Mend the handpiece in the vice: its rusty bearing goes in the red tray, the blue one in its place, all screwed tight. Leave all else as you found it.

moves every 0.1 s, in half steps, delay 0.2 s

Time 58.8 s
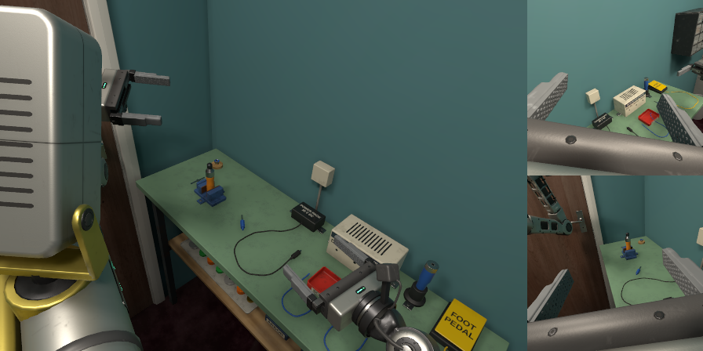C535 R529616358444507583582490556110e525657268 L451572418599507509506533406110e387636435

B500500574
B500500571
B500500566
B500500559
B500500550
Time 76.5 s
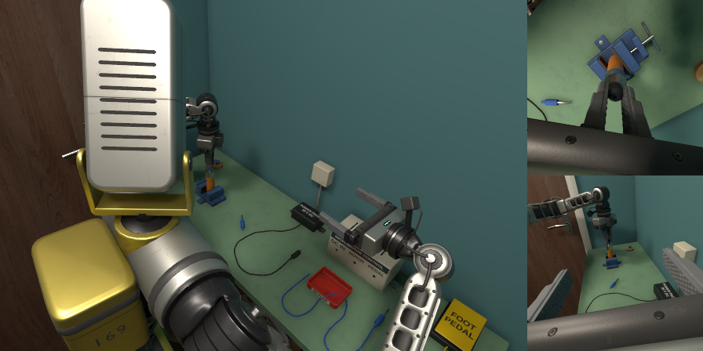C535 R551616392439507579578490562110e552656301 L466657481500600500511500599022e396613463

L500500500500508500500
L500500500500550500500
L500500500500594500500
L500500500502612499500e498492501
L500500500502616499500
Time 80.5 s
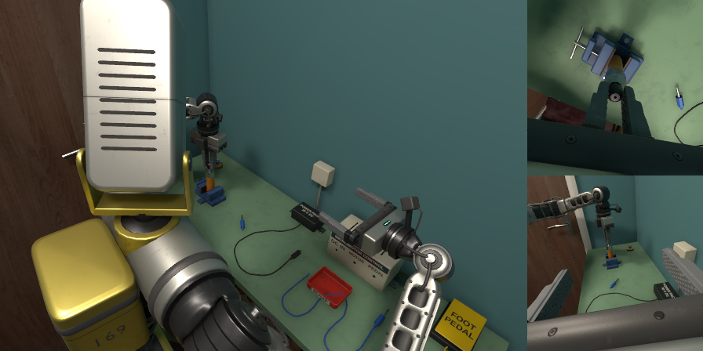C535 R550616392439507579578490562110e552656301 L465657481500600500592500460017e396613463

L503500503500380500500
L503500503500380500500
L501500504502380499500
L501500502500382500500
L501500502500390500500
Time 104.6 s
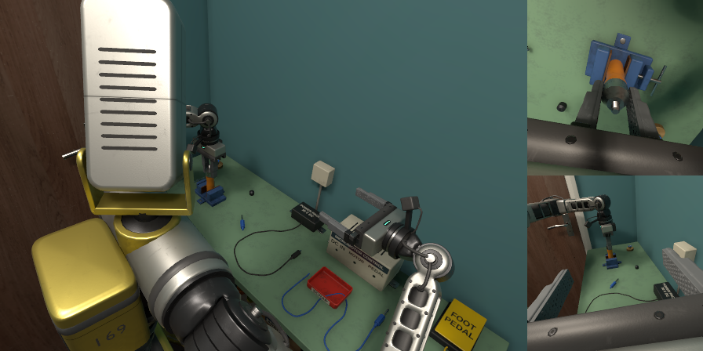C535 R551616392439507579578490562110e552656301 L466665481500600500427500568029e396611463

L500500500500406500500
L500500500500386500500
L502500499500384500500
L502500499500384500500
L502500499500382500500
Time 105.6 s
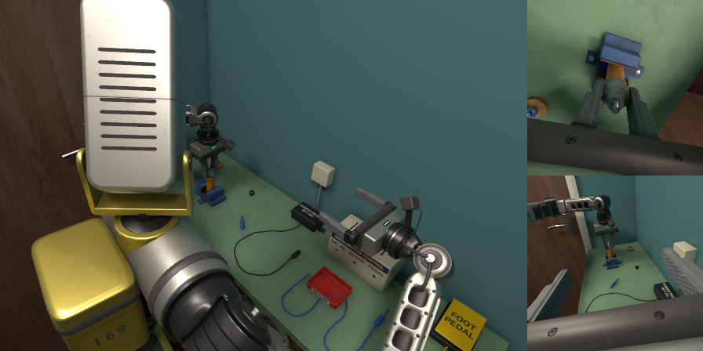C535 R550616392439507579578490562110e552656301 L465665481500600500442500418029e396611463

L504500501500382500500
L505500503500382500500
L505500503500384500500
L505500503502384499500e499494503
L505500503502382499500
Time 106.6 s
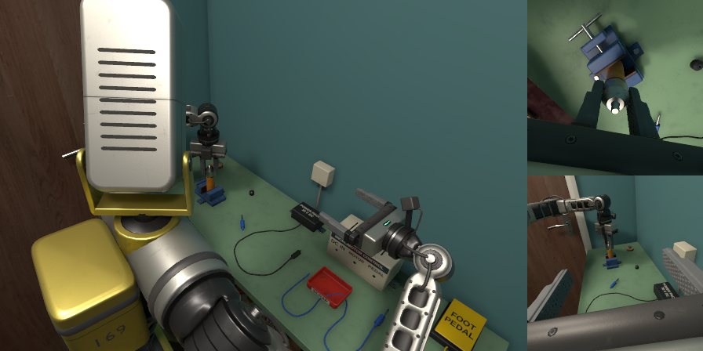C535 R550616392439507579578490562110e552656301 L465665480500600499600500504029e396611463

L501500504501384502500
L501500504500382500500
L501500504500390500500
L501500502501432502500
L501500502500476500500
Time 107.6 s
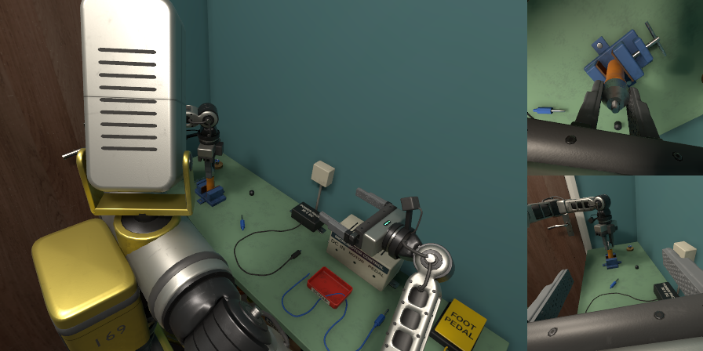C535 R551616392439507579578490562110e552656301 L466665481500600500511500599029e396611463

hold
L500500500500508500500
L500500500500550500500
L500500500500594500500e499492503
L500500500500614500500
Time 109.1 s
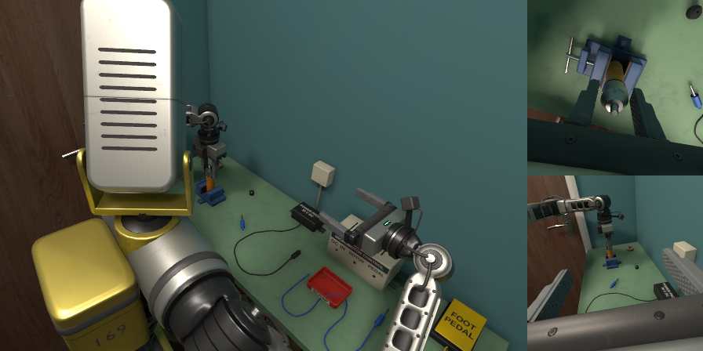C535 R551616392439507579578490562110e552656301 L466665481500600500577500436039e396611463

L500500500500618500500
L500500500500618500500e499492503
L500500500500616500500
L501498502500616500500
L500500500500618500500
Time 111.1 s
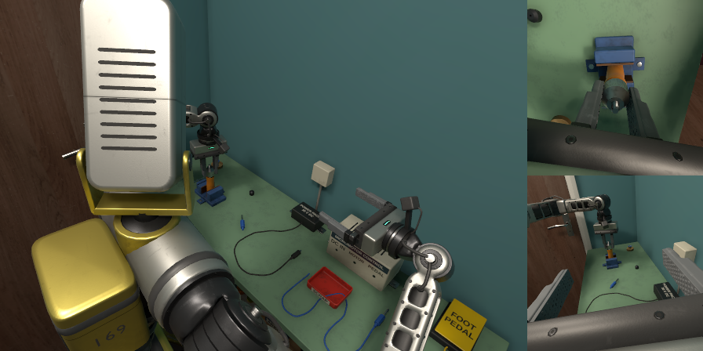C535 R550616392439507579578490562110e552656301 L465665481500600500418500443029e396611463

L504500501500382500500
L504500501500380500500
L504500501499380498500
L505500503499382498500
L505500503500382500500
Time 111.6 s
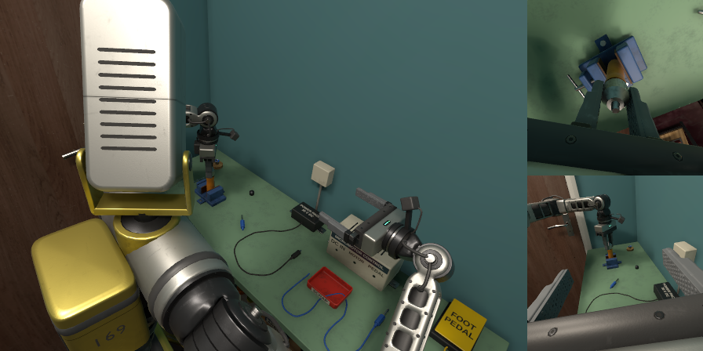C535 R550616392439507579578490562110e552656301 L465665481499600500505500400029e396611463

L505500503502382499500
L503500503502380499500
L503500503502380499500
L503500503502380499500
L503500503502382499500e501496502
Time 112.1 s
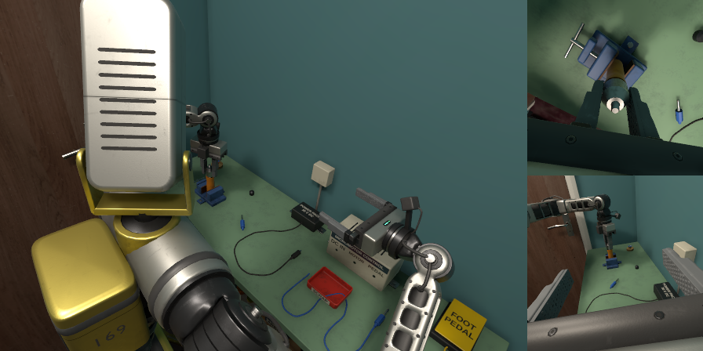C535 R550616392439507579578490562110e552656301 L465665480500600500596500471029e396611463

L501500504502382499500
L501500504500380500500
L501500504500380500500
L501500504500380500500
L501500504500390500500
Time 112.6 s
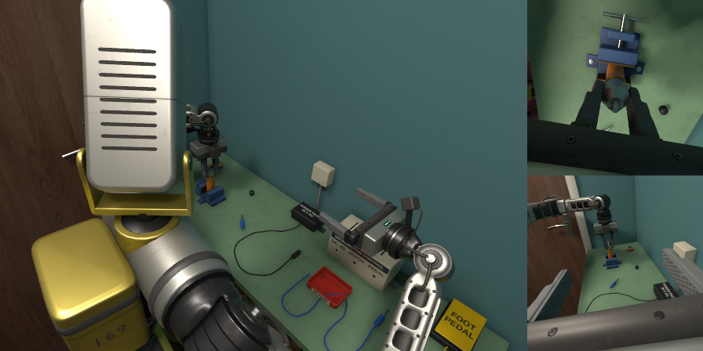C535 R551616392439507579578490561110e552656301 L466665480500600500569500573029e396611463

L501500502500430500500
hold
hold
hold
L501500502500498500510
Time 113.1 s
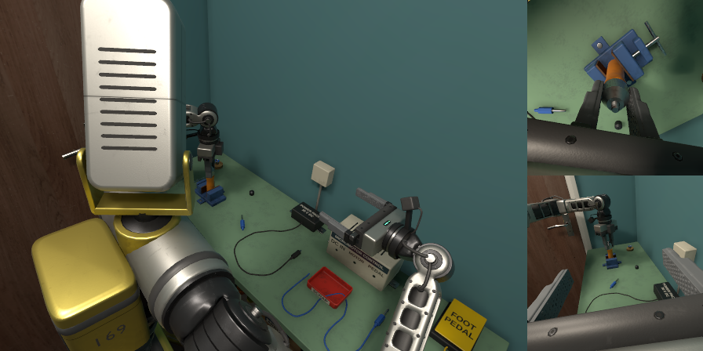C535 R551616392439507579578490562110e552656301 L466665481500600500512500599029e396611463

hold
hold
hold
L500500500500528500500
L500500500500574500500
L498500501501606502500
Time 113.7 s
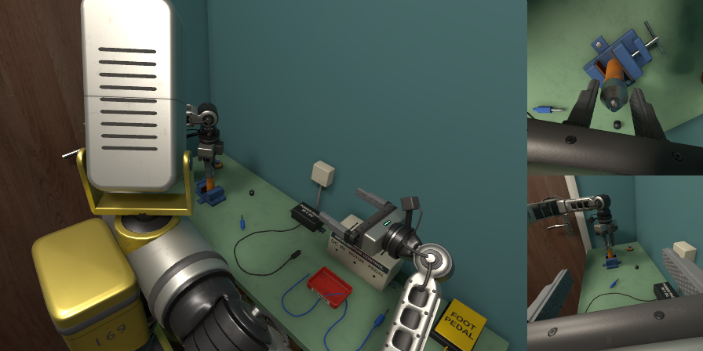C535 R551616392439507579578490562110e552656301 L466665481500600500511500599039e396611463

L500500500500616500500e501496502
L500500500500616500500
L500500500502616499500
L499500498500618500500
L500500500500618500500
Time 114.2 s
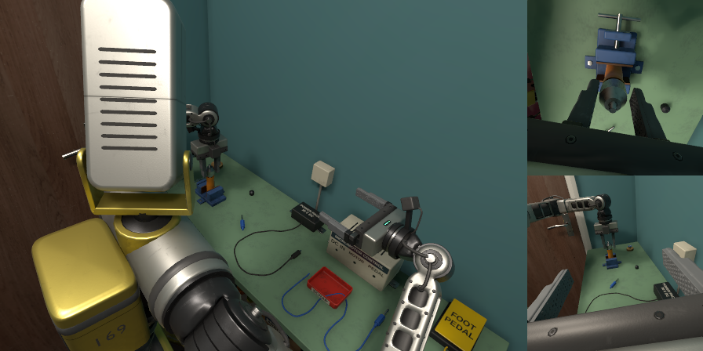C535 R551616392439507579578490562110e552656301 L466665481500600500586500551039e396611463

L500500500500616500500
L500500500500616500500
L500500500500618500500
L500500500500618500500e496494501
L500500500500616500500
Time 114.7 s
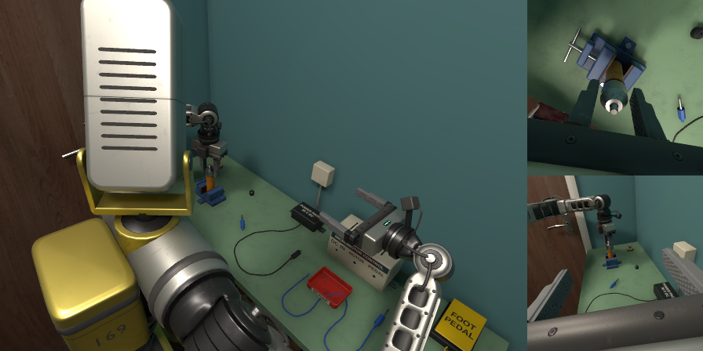C535 R551616392439507579578490562110e552656301 L466665481500600500584500445039e396611463

L500500500500616500500
L500502500500618500500
L500500500500618500500
L500500500500616500500
L500500500500616500500
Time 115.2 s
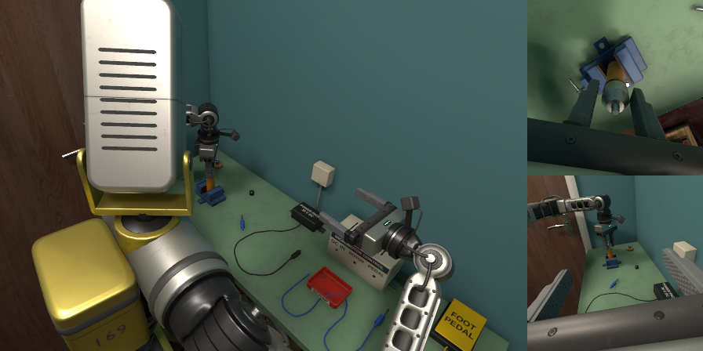C535 R551616392439507579578490562110e552656301 L466665481500600500488500401039e396611463

L500500500500618500500
L500500500500618500500
L500500500500616500500
L500500500500616500500
L500500500500590500461e498496501
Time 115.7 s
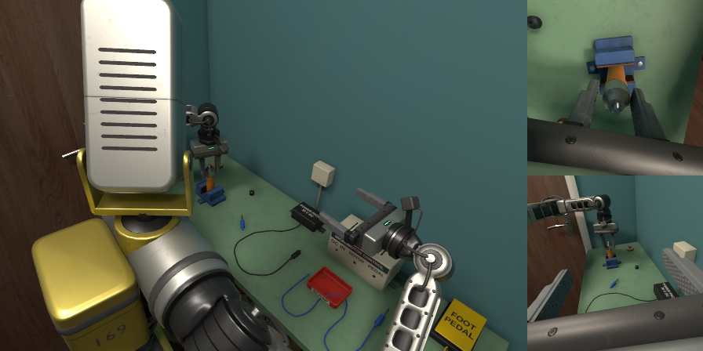C535 R551616392439507579578490562110e552656301 L466665481500600500405500468039e396611463

L500500500500544500500
hold
hold
L503498501500472500500
L503498501500426500500
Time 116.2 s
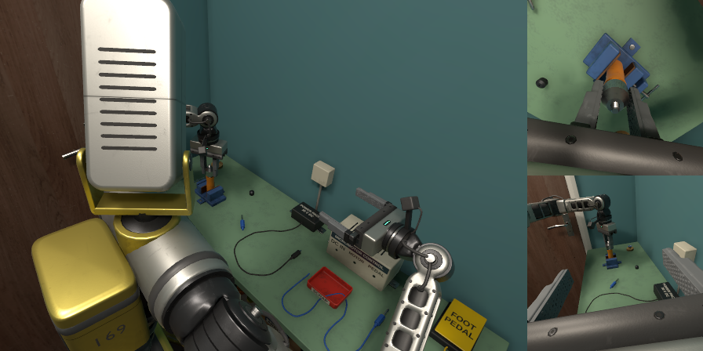C535 R550616392439507579578490562110e552656301 L465665481500600500405500530030e396611463

L503498501500394500500
L503498501500382500500
L503498501500380500500
L503498501500380500500
L503498501500382500500
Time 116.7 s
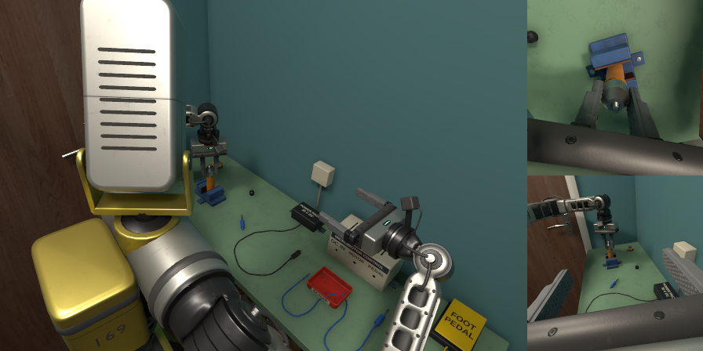C535 R550616392439507579578490562110e552656301 L465665481500600500407500462030e396611463

L503498501500382500500e499494503
L503498501500380500500
L503498501500380500500
L503498501500380500500
L503498501500380500500
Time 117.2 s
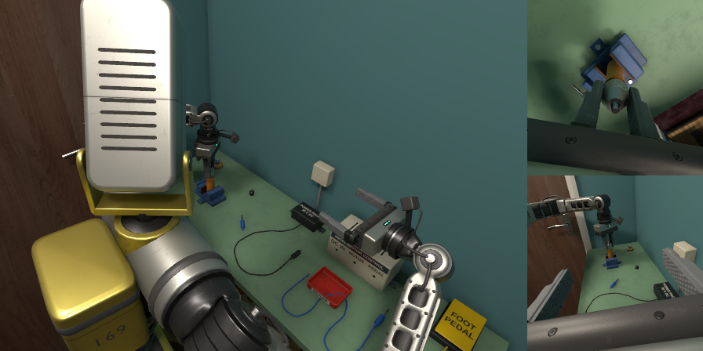C535 R550616392439507579578490562110e552656301 L465665481500600500493500400030e396610463

L503498503500382500500
L503498503500382500500
L503498503502380499500
L503498503502380499500
L503498503500380500500
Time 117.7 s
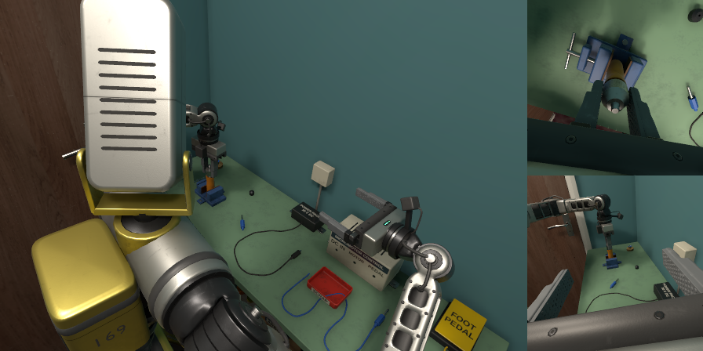C535 R550616392439507579578490562110e552656301 L465665481500600500586500450030e396611463

L503498503500380500500
L503496503500382500500e501492504
L501494504500382500500
L501494504500380500500
L501494502500380500500
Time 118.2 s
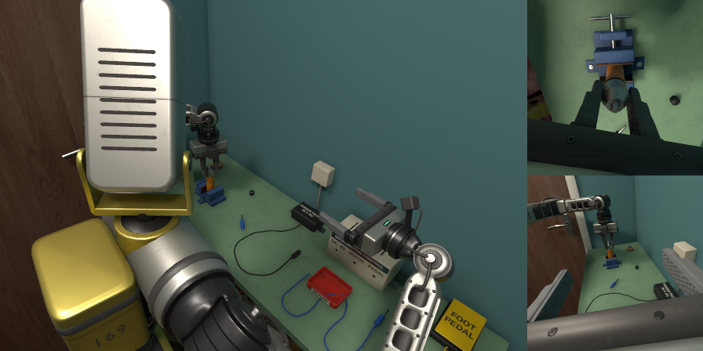C535 R550616392439507579578490562110e552656301 L465665481500600500583500555030e396611463

L501496502500408500500
L501498502500456500500
hold
hold
L500470500500518500500
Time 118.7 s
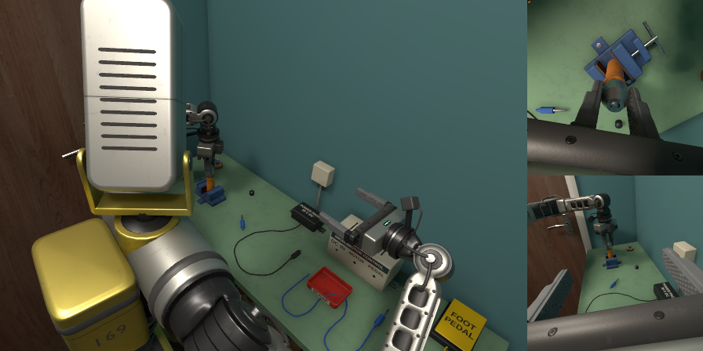C535 R551616392439507579578490562110e552656301 L466664481500600500512500599030e396610463

L504436499502540499500
L515416495512570498500
L530414490522594497500
L559440480530602496500
L584478472532602496500
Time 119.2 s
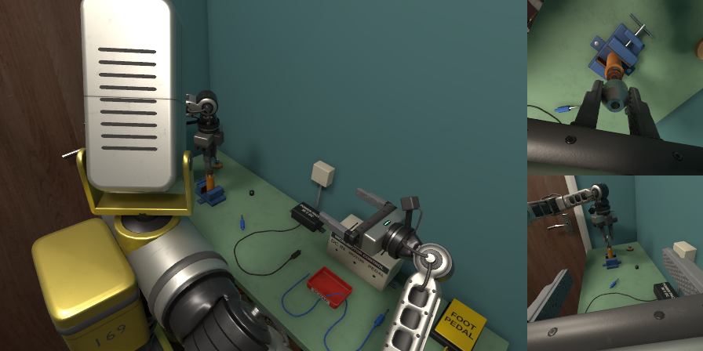C535 R551616392439507579578490562110e552656301 L467652480502600503540496591030e397609463

L587520471534602499500e539504517
L579554472535602503500e531508511
L566576476528602510500
L551590481519600519500
L536598488511600526500
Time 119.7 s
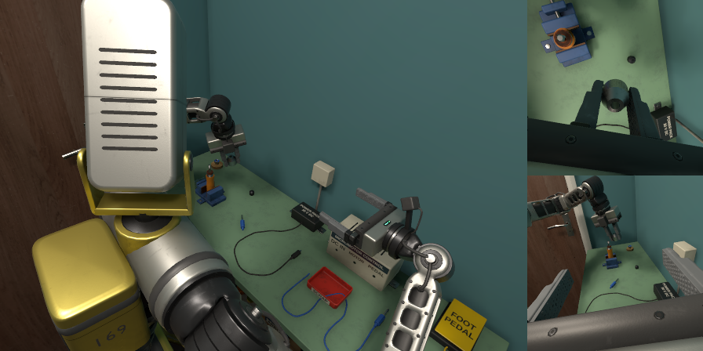C535 R551616392439507579578490562110e552656301 L487650473518595525597478513030e406610467

L525600492506600530500
L517592494498602532500
L509580497492604534500
L504568499486604534500
L499556498484602528500e547508503
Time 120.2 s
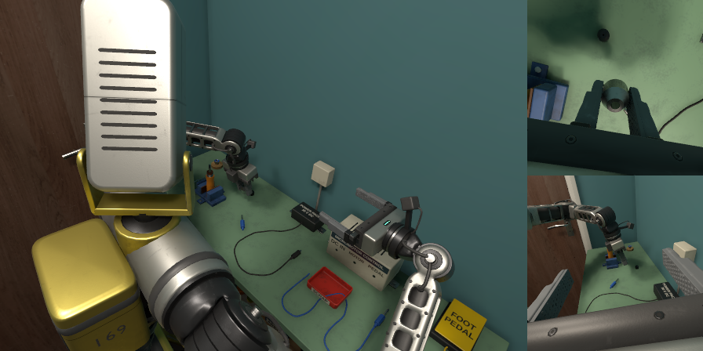C535 R551616392439507579578490561110e552656301 L497676470515598516567501426030e417617469

L500542500489584516500
L500528500496562506500
L499516498500534500500
hold
hold
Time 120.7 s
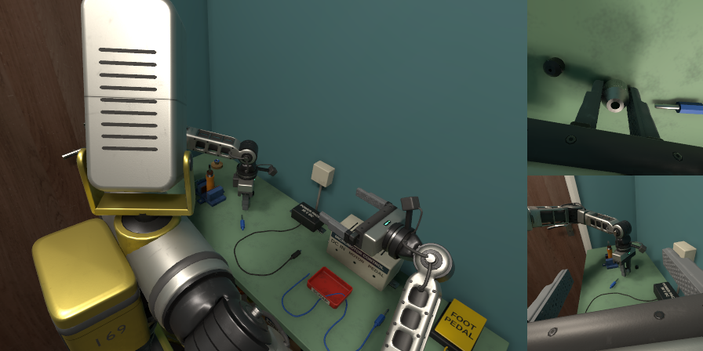C535 R551616392439507579578490561110e552656301 L497690469500600500489500401030e427620469

L500502500500500500517
hold
hold
hold
L500496500500504500500
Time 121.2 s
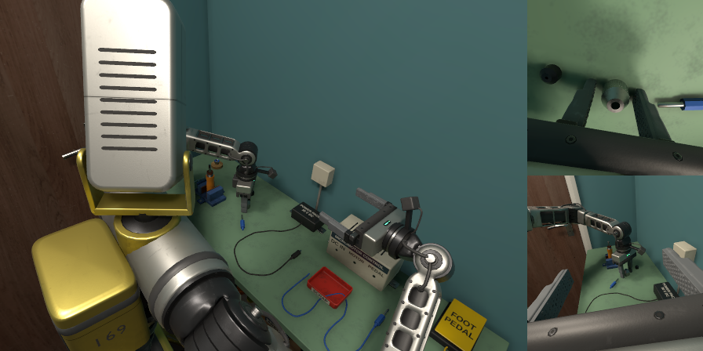C535 R551616392439507579578490562110e552656301 L497690469500600500484500401047e426621469

L500472500500520500500
L498440501502542499500
L496410501513568494500
L491392505523588488497
L478386509532596489500
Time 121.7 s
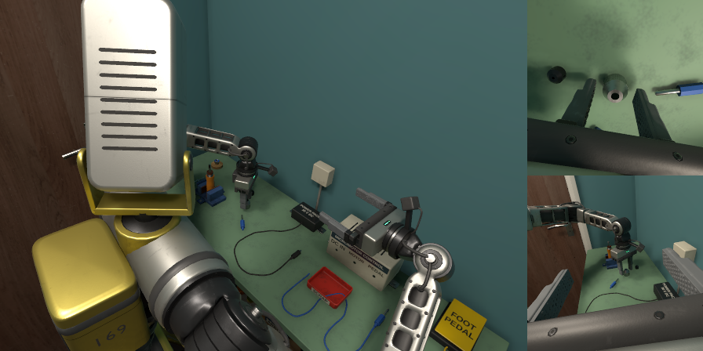C535 R551616392439507579578490562110e552656301 L497684469501600501468501405047e425618469

L466390511534596495500
L449402517532596506500
L430416525527594516500
L417446530511592526500
L409478530495590535500
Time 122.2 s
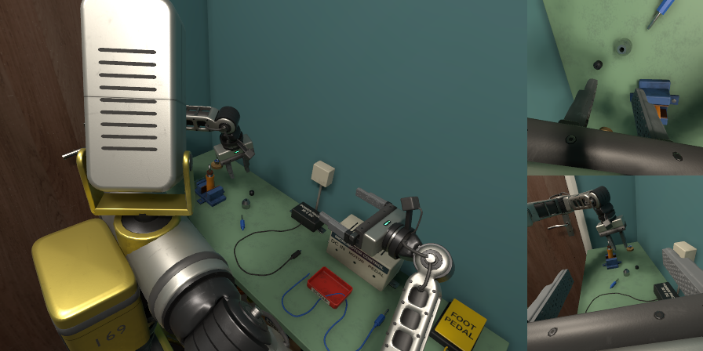C535 R551616392439507579578490562110e552656301 L489654472516596521408522468044e409608468

L419516529484592535500
L436550523480594528500
L460564513484598520500
L483564506489598512500
L496552501494572506500
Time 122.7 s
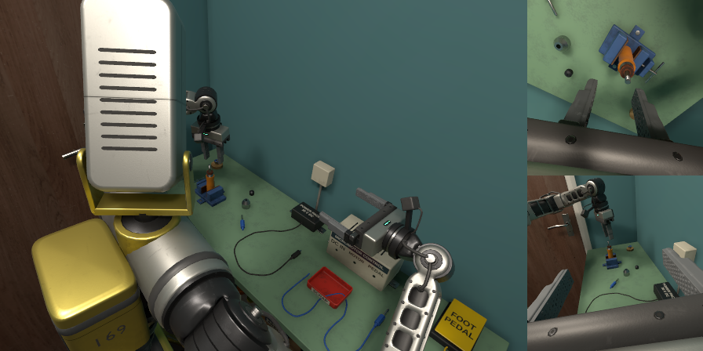C535 R551616392439507579578490562110e552656301 L468652480504600507415500552044e395607463

L500538500499538503500
L502520499500514500500
L502506499
hold
hold
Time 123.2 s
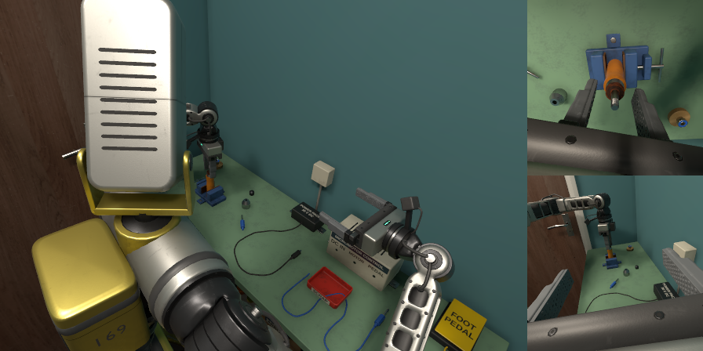C535 R551616392439507579578490562110e552656301 L466664481500600500454500589044e396609463

L500500500500500500460
L500500500500500500460
L500500500500500500460
L500500500500500500490
L500500500500482500490
L500498500500438500490e501494502
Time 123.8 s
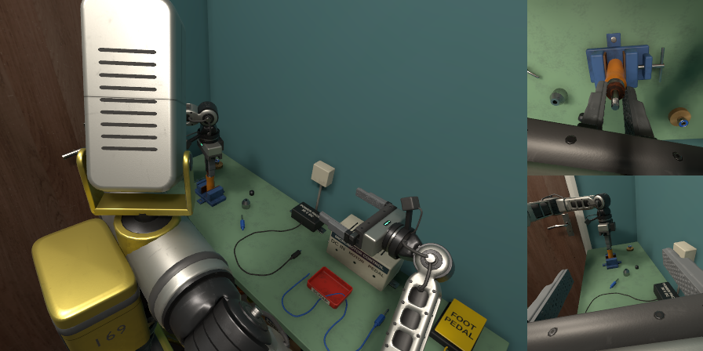C535 R551616392439507579578490562110e552656301 L466664481500600500454500589021e396609463

L500496500500400500500
L500496500500386500500
L500496500500384500500
L500494500500384500500
L502494499500384500500
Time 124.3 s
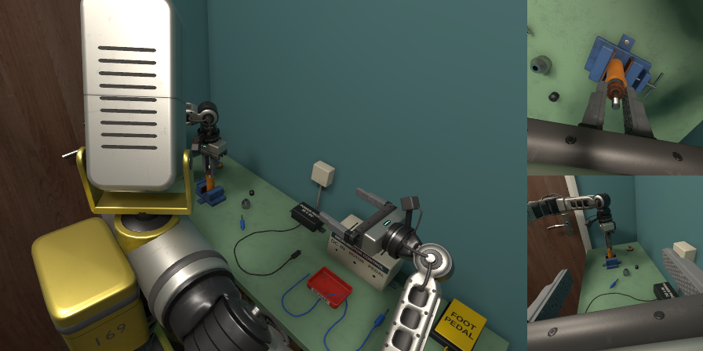C535 R551616392439507579578490562110e552656301 L466664481500600500410500544020e396609463

L502494499500384500500
L502492499501386497500
L502492499501386497500
Re502500499 L504492499500384500500e500492500
L504492499500384500500
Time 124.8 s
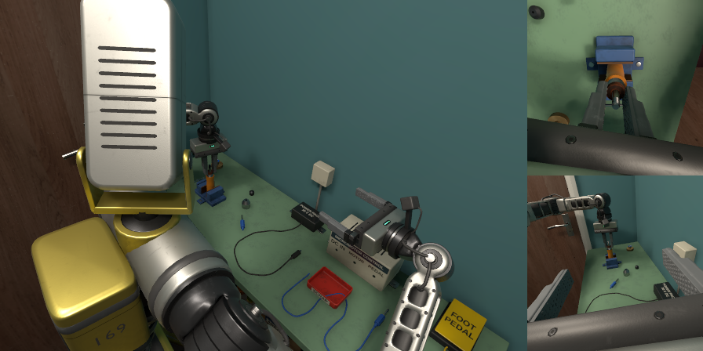C535 R550616392439507579578490562110e552656301 L465664481499600500420499440020e396609463

L504490501501384497500
L504490501501384497500
L504490501502384499500
L504490501502384499500
L505490503502384499500
